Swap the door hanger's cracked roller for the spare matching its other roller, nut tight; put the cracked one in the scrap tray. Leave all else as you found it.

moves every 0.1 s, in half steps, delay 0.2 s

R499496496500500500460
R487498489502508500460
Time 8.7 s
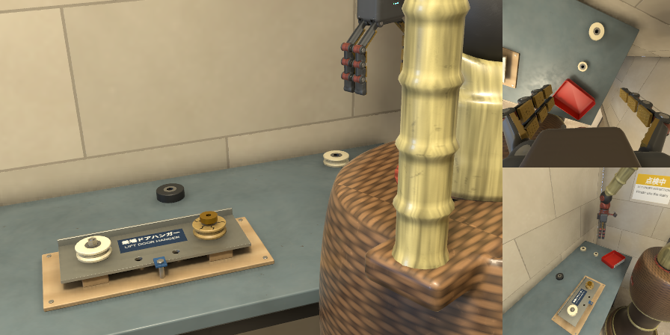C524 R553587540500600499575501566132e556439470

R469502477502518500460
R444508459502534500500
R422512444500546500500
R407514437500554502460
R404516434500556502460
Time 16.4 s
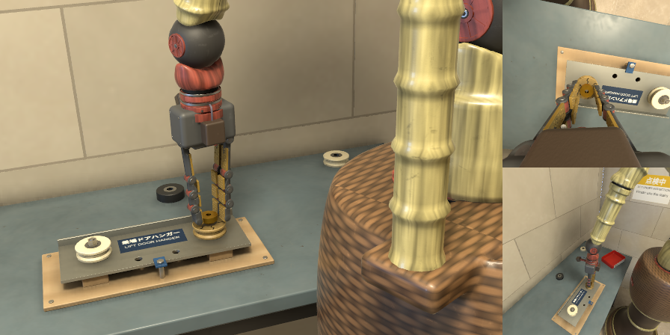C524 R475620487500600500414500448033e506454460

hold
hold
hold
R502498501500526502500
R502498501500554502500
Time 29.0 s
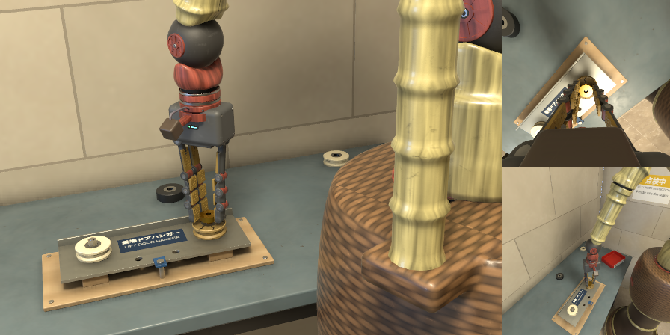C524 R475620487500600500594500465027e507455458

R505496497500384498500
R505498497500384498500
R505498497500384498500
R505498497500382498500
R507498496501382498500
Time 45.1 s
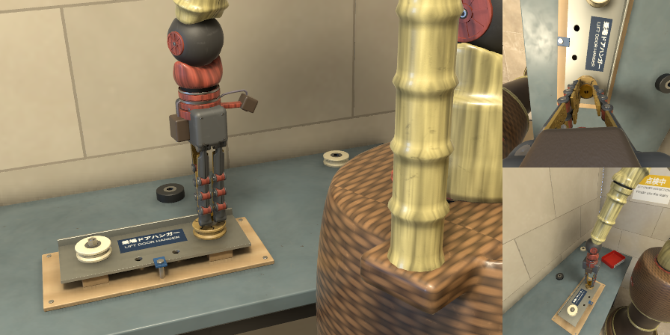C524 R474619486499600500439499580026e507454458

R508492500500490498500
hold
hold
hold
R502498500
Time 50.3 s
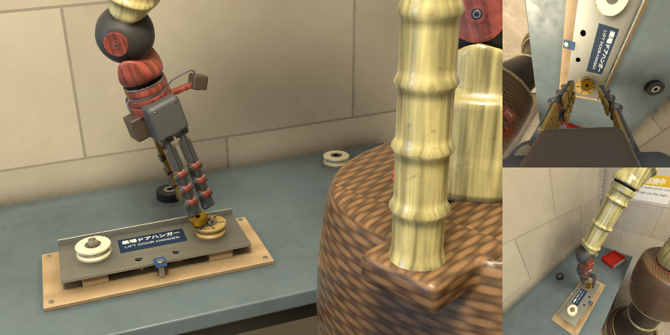C524 R468612484523597512444503583050e497454449

R510530508
R507518504500500502460
R504506501500500502460
R504498499500500500461
hold
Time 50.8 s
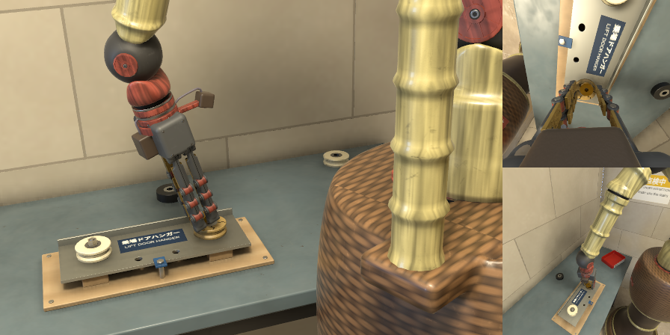C524 R470620485523597512445503583036e494459452

hold
hold
R498482499501508504500
R495468495502516508500
R490464492503526512500
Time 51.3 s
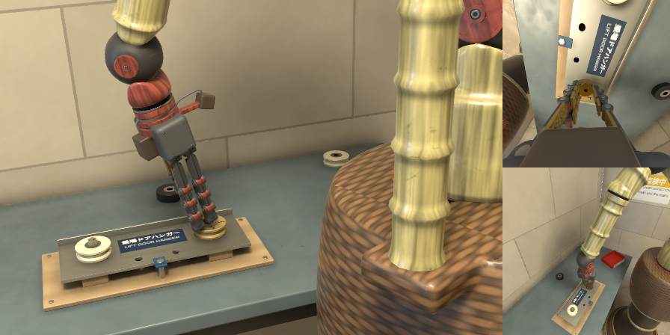C524 R470620485523597511445503583027e495458452

R485472491502532514500
R475482492500534515500
R467492492499534513500
R461496492499536513500
R460498490497536513500
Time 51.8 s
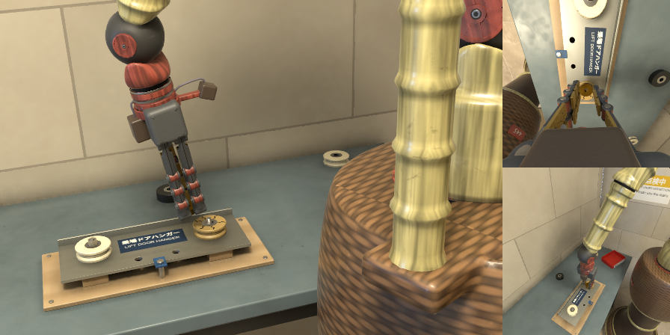C524 R465614483516598508468497595027e498454450

R464498487498534515500
R468502488497534513500
R473510490497536513500
R478520493497536511500
R489534497497534511500
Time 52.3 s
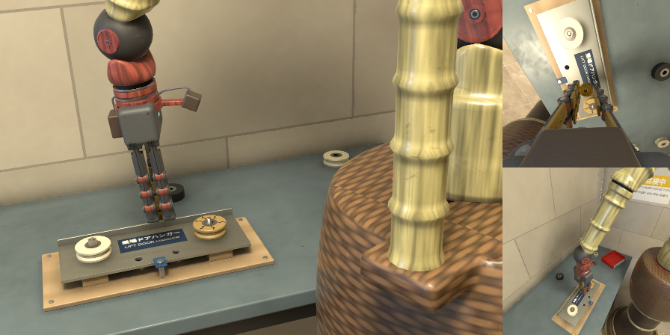C524 R455615481508600504496496600027e497455450

R496542499496530509500
R504538499498520507500
R504524499499510502500
R504510499
R502504500500502500519
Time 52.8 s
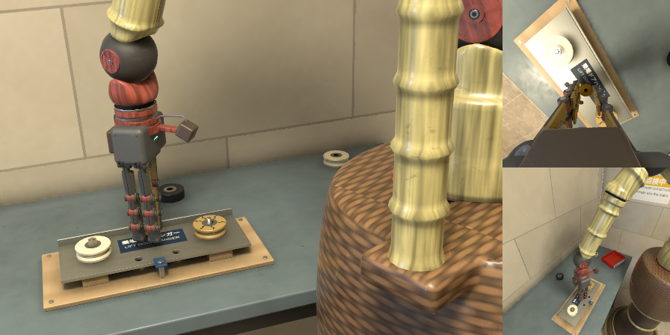C524 R452624480500600500524500597027e493462454

hold
R502498500
hold
R504498501
hold
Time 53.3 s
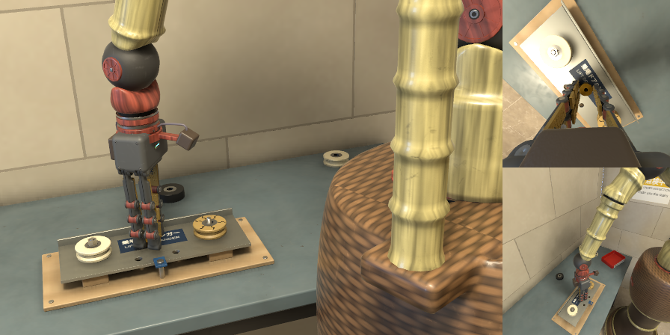C524 R452626480500600500526500597033e493463454

hold
R502496500
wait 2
R502474500500508500514
R506450500500518500526
R522436505500530502500
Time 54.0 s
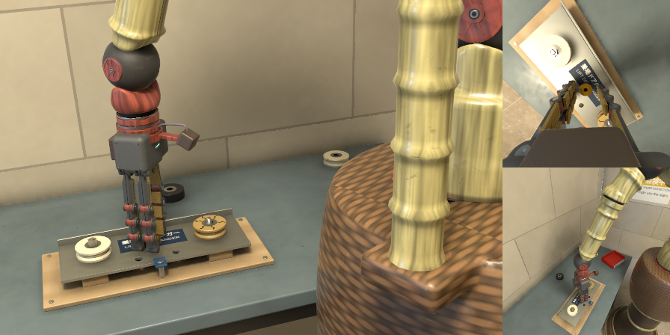C524 R452626480500600500526500597046e493463454

R546442511500542500500
R573462520500552500500
R590484529498558500500
R589502527498554500500
R570512521500546500500
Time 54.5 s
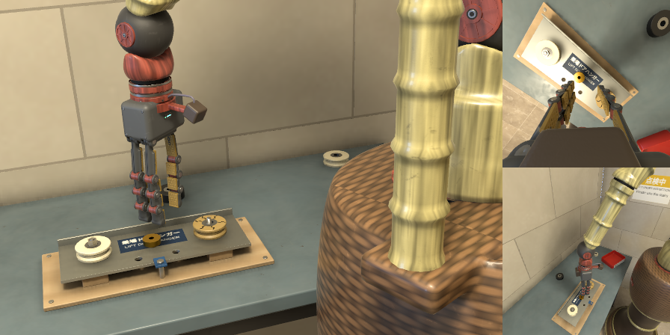C524 R462614483500600500557500582057e505452453

R542532512501536498500
R519548503500528498500
R504548501500516498500
R502536500500506500460
R502520500502500500460
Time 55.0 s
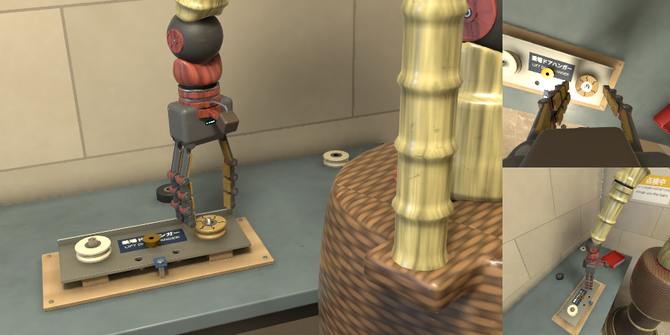C524 R475620487500600500581500558072e507455458

R504506499502498501460
hold
R504496499500500500460
R502496501500500500460
R500498500500500500460
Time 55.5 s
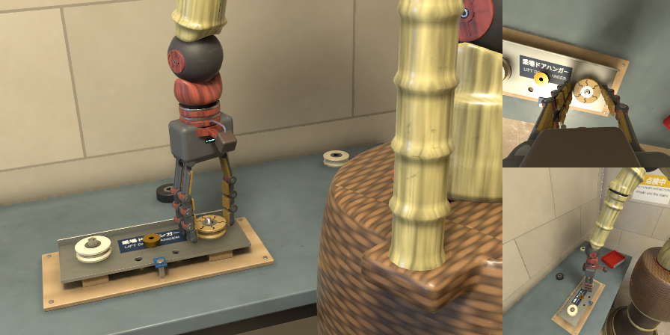C524 R475626486500600500582500557060e504459460

R500498500500500500490
R500498500500500500490
R500498500500500502490
hold
hold
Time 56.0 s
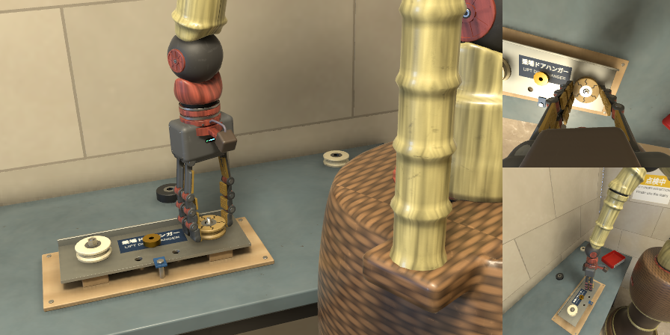C524 R475625487500600500583499556054e504459460

hold
hold
R500476500
R502452500
R502432500
R506426500
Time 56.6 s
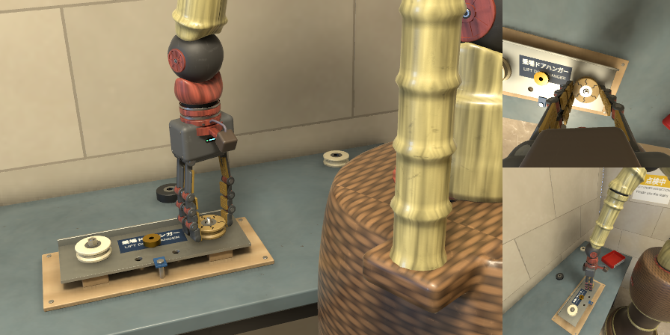C524 R475625486500600500583500556054e505458460

R530440505498504500500
R555460513498510499500
R586484519498516499500
R606494526500518498500
R618498525502520500500
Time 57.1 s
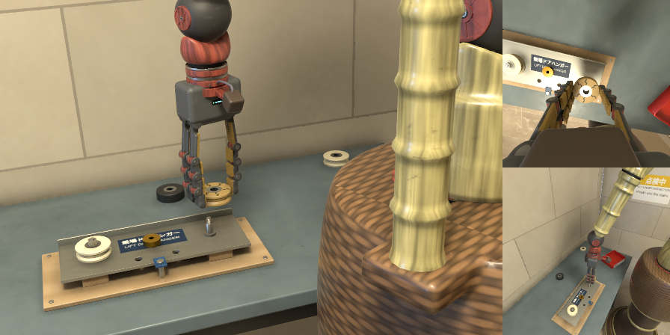C524 R482610488499600500585501553054e517446455

R620496525502520500500
R618496525501520498500
R618498525501520496500
R618500525501520498500
R619498527500520498500
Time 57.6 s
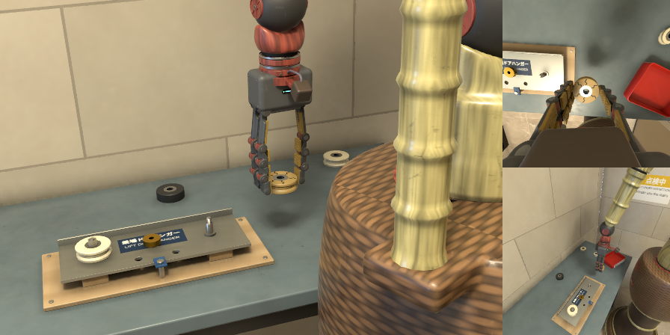C524 R508609494499600500592501539054e531444459

R619498527500520498500
R619498527501518498500
R618498523501520496500
R614498524501520496500
R601508522501518496500
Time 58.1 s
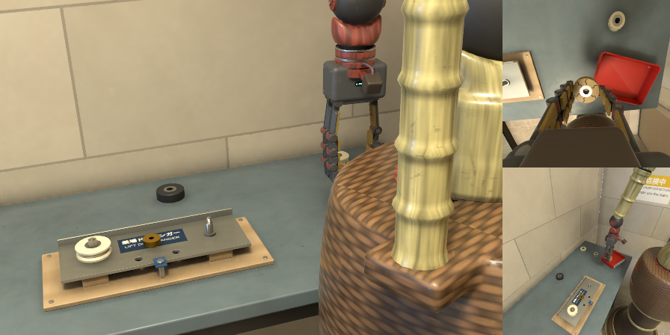C524 R537610501498600500598502522054e547443463

R581522516501512498500
R548534508501508498500
R520536505
R504522499
R500506498
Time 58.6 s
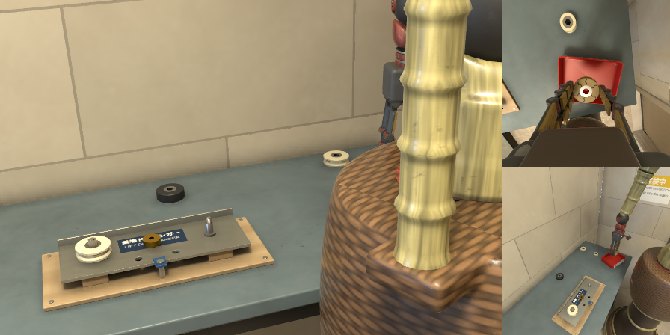C524 R560615506499600500600501508054e560448471

R500496498500500500500
hold
hold
hold
hold
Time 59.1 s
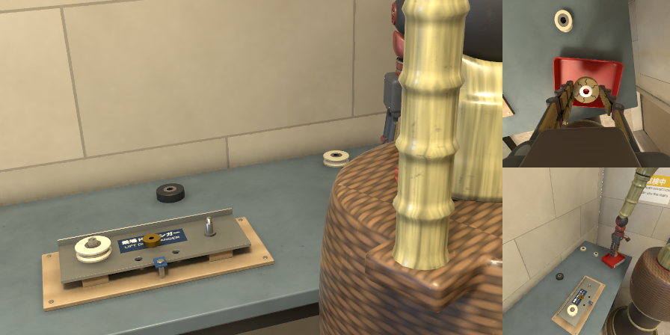C524 R561617506500600500600500508054e560449472

hold
R499496496
R497496495
hold
hold
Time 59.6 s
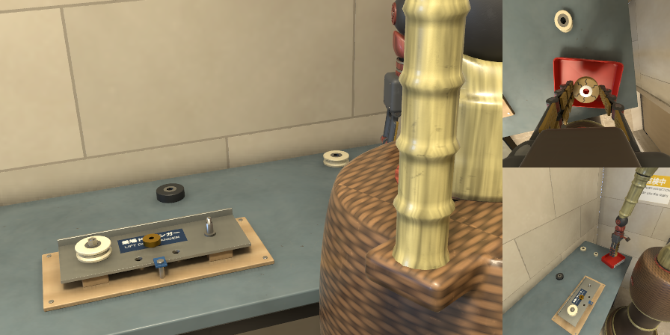C524 R560617506500600500600500508054e560449472

hold
R500514498
R500530498
R499548496
R500554498
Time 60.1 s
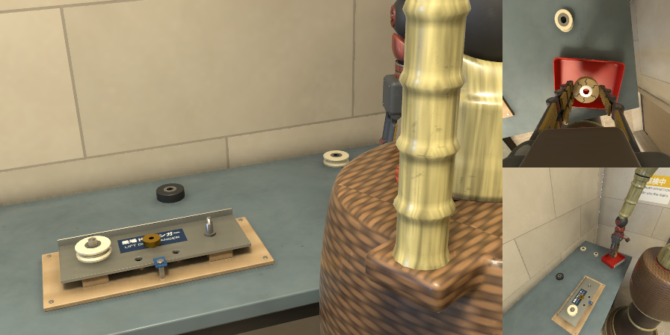C524 R560621506500600500600500508054e560452475

R501548496
R501534496
R501520496
R499512496
R500504498
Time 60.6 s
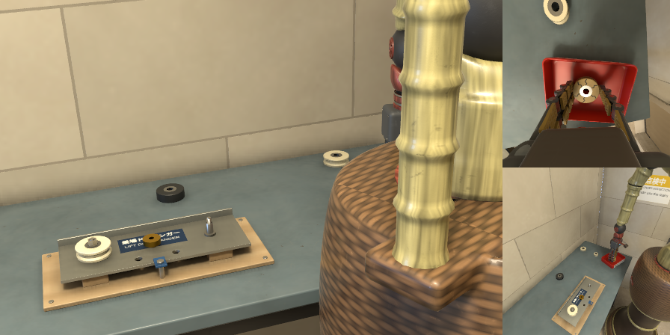C524 R560632506500600500600500508054e560460482

R500502498500500500517
R500500498
R500502498
hold
hold
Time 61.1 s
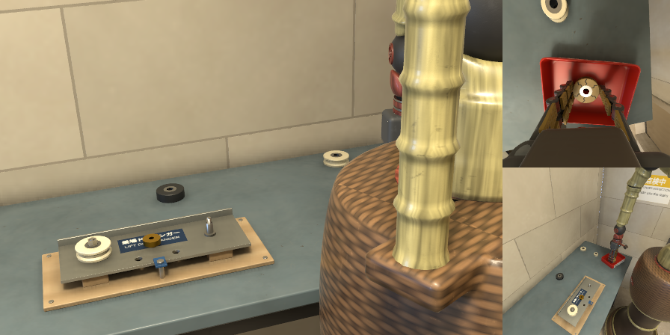C524 R560633506500600500600500508054e560462483

hold
hold
hold
hold
hold
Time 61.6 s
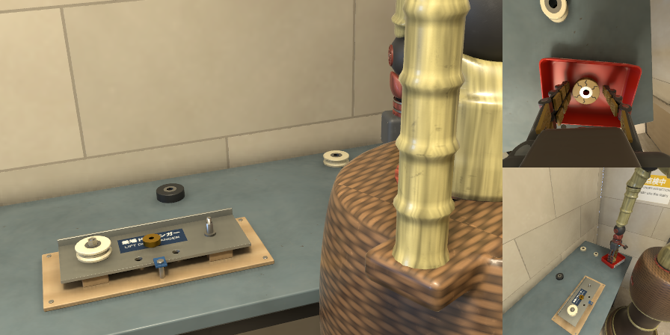C524 R560634506500600500600500508071e560462484

hold
R501474498
R501448498
R499420502
R496410507500498500508
R488422532500496500500
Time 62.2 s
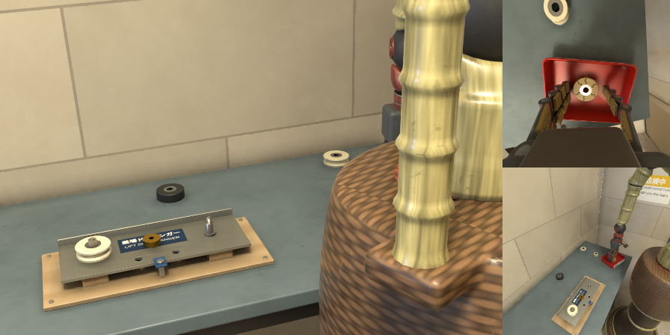C524 R560627506500600500600500508071e560455478

R479448561500494500500
R469476588500492500500
R464490602498492500500
R465496604498492500500
R464496602500490500500
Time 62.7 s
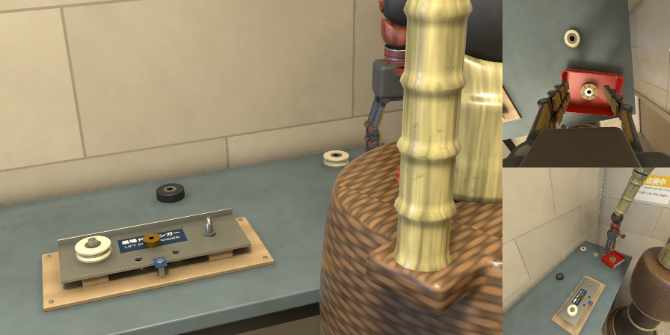C524 R555614521500600500599500513079e556450477

R466494600502490500500
R464494600502490501500
R464494602502492501500
R464496602502492501500
R465496604502490500500
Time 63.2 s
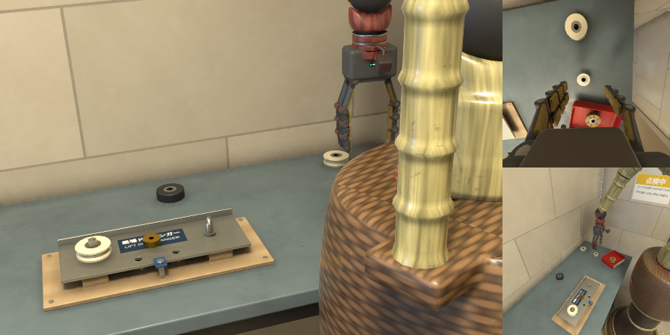C524 R547613545500600499598500521079e552457487

R465502598502490500500
R471520580502492501500
R479538555
R490544527502498501500
R496538509
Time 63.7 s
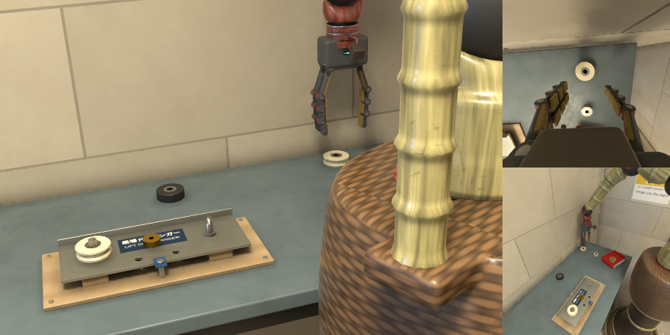C524 R538615571500600499596500528079e547469500

R500520498
hold
R501496496502500500500
hold
R500498498
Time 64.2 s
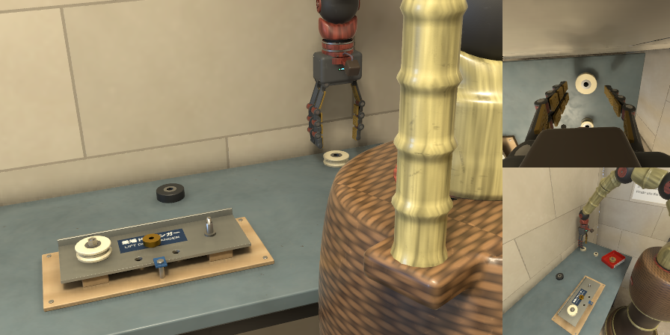C524 R537624575500600499596501529079e546476504

hold
hold
hold
hold
hold
